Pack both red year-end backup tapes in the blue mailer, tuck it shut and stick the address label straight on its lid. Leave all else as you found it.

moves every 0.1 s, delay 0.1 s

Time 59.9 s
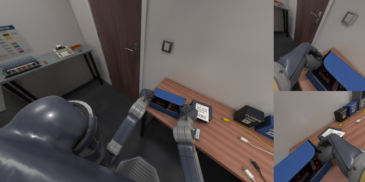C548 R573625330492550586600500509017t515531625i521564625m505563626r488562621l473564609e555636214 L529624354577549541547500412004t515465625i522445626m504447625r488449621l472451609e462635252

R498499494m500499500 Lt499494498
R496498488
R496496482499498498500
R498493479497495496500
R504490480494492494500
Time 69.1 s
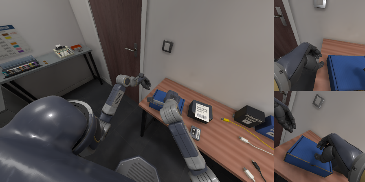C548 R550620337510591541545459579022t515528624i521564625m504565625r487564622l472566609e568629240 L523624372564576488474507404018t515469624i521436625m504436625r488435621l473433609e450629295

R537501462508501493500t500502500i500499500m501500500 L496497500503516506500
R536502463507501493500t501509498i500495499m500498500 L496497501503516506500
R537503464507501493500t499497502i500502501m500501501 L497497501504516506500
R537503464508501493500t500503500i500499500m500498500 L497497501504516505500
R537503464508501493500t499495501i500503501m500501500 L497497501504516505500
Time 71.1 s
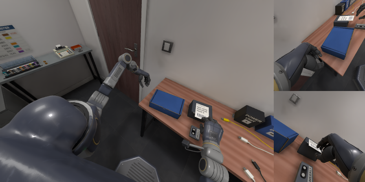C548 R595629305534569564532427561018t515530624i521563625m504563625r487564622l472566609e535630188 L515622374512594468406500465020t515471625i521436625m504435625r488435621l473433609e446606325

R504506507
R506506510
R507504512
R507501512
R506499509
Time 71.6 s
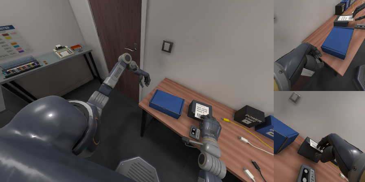C548 R598632310534568565532427560018t515530624i521563625m504563625r487564622l472566609e539632192 L515622374512594468406500465020t515471625i521436625m504435625r488435621l473433609e446606325

R504499504
R501499501
R500500499
Rt500504500i500496500m500496500r500495500l500496500
Rt500505500i500495500r500494500l500495500
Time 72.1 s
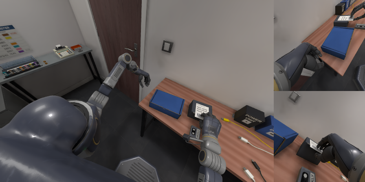C548 R599632312534568565532427560018t515530624i521563625m504563625r487564622l472566609e541633195 L515622374512594468406500465020t515471625i521436625m504435625r488435621l473433609e446606325

Ri500495500m500495500r500494500l500495500
Rt500504500i500494500m500495500r500494500l500495500
Rt500504500i500494500m500495500r500494500l500495500
Rt500504500m500501500r500494500l500494500
Rt500501499i500498499m500499499r500495500l500494500
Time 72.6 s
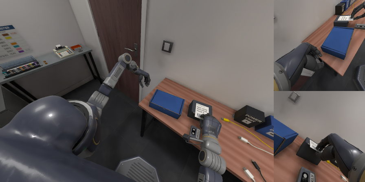C548 R599631312534568565532427560006t515536625i521556626m504557626r487554622l472557609e541633195 L515622374512594468406500465020t515471625i521436625m504435625r488435621l473433609e446606325

Rt501505498i499496498m500498499r500498499
Rt501510496i499494497m500497499r501497498
Rt501507498i499495498
Rt501508498
Ri500495498m500497499r500498499
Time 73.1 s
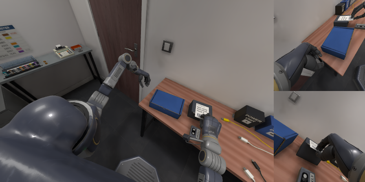C548 R599631312534568565532427560003t515537624i521554625m504556625r488552622l472552609e541633195 L515622374512594468406500465020t515471625i521436625m504435625r488435621l473433609e446606325

Rt501510497i500494498
hold
hold
R500495498
R500489498
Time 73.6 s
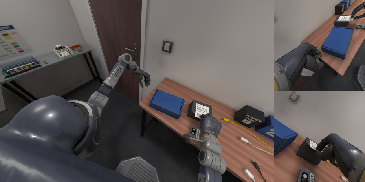C548 R599631312534568565531427560002t515537624i521554625m504556625r487552622l472552609e541633195 L515622374512594468406500465020t515471625i521436625m504435625r488435621l473433609e446606325

R499483497
R498478494i500493498m500497499l500499500
R496470491
R494465489
R492463490i499494498m500497499
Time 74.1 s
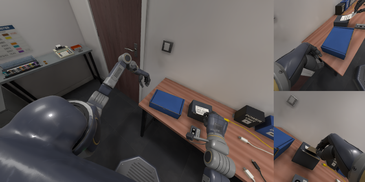C548 R598619310534568565532427560000t515541623i521552625m504554624r487551621l472551609e541634196 L515622374512594468406500465020t515471625i521436625m504435625r488435621l473433609e446606325

R489465495
R480476510
R471487525 L501500499501501500500
R468495532500501500500 L504500498502505500500
R467500535 L509501496504509500500
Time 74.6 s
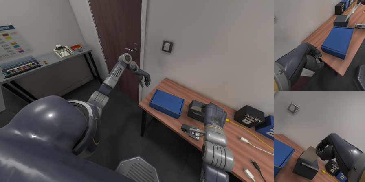C548 R587606315534568565532427560000t515541623i521552625m504553624r487551621l472551609e547636203 L516622374511594469406500466020t515471625i521436625m504435625r488435621l473433609e446606325

R467501535 L513501495506513500500
R468501535 L515501494507517500500
R468502535 L515502494507518501500
R467502534 L516502494507517501500
R468501533500501500500 L516501494507517500500
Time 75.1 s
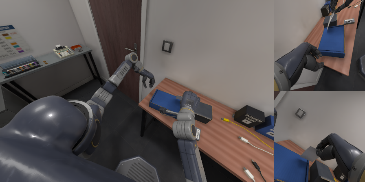C548 R568607335535568564533427560000t515541623i521552625m504553624r487551621l472551609e558636221 L523623372503597478400502495020t515471625i521436625m504435625r488435621l473433609e451603328

R471501531 L515502494507517500500
R478500523 L513501495506515500500
R486500514t500505499 L510501495504512500500e508491506
R494500505 L506500496502506500500
L502499498501501500500
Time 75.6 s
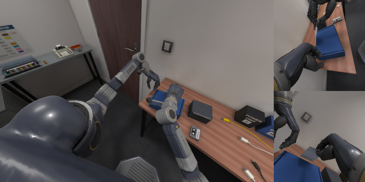C548 R556608349536568564533427560000t515541623i521552625m504553624r487551621l472551609e560631238 L529625370498599488402501522020t515471625i521436625m504435625r488435621l473433609e457598331

R500499498t500506498i500494498m501496498l500499500
hold
R500500499 L500499499500500500500
R500505498
R499511496500499499500 L500499498
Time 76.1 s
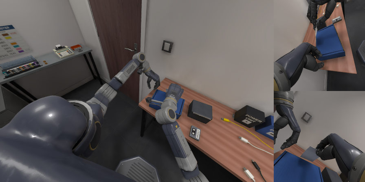C548 R556608349535568564533427560000t515541623i522551625m505553624r487551621l472550609e560631238 L529625370498599488402501522020t515471625i521436625m504435625r488435621l473433609e457598331

R497514493
R496514490
R495513489t500508498
R495513489m500497499 L501500498
R495513489 L506500495
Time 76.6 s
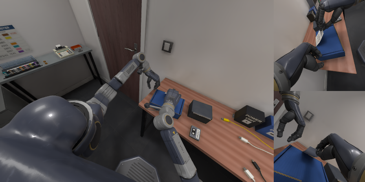C548 R554616345535568564532427560000t515540624i522551625m505553624r487551621l472550609e559634232 L529625370498599488402501522020t515471625i521436625m504435625r488435621l473433609e457598331

R495513489i499494498l501499500 L514500490
R496514490m500496498 L526500482
R496515491i499493497 L536500476
R497513493 L540500474
R498511495 L540501473
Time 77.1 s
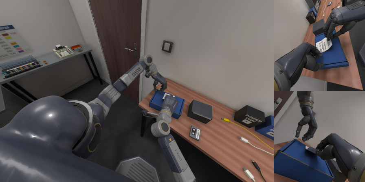C548 R551624340535568564532427560000t515540624i521551625m504553625r487551621l473549609e558635224 L542625362498599488402500522020t515471625i521436625m504435625r488435621l473433609e462600331

R499507496 L534504477500500501500e519499499
L526507482e514499499
L517511488
L510514492
L504513496
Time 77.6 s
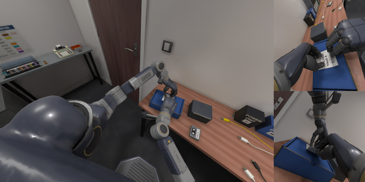C548 R551626339535568564532427560000t515540624i521551625m504553625r487551621l473549609e557636222 L557629353496599488403499522020t515471625i521436625m504435625r488435621l473433609e471600330

L501509498
hold
Rt501509497 Lm500499501
L499505500
Lt500499500m500499502
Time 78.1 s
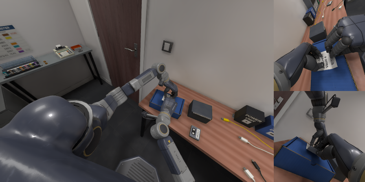C548 R551627339535568564532427560000t514540624i521551625m504552624r487551621l473549609e557636222 L558631352497599488403500522020t515471625i521436625m504436624r488435621l473433609e472602329

R499498499t501507498i499495499m500498499 L499505499
Rt500502500i500498500m500499500 Lm500498502
Rt500499500i500501500m500501500r500501500l500501500
Rt500498500i501505501m500502500r500503500l500503500 Lt500498499m500497502
Rt500497500i500505500m500504500r500504500l500504500
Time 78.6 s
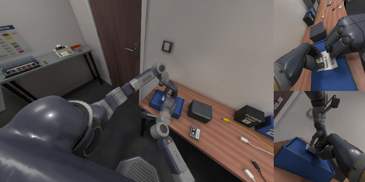C548 R551626339535568564532427560000t514538625i521552626m504553624r487551621l473550609e557636223 L558631352497599488403500522020t515472625i521436625m504437625r488435621l473433609e472602329

Rt500496499i500504499m500505500r500505500l500505500 Lm500496502
Rt501489499i500510499m500510500r500512500l500515500
Rt501489500i500510500m500509501r500510500
Rt502491500r500508501 Lm500495503
Rt502495500l500504500
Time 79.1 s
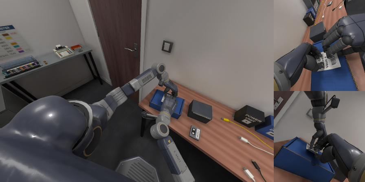C548 R551626340535568564532427560022t514526624i522564625m504564625r487564621l473565609e557636223 L558631352498599488402500522018t515470624i521436625m504437624r488435621l473433609e472602329

Rt502494499i499504500m500504500r500504501l500505500 Lm499494503
R498499496500500501500t501490499i500508500m500509500r500508500l500509500
R496499492499500501500t501490499i500507500 Lt499500501m499493503
R495499490498501502500t500498501
R495499491497501503500t499500501i500505500m500505500r500505500l500505500 Lt500501500
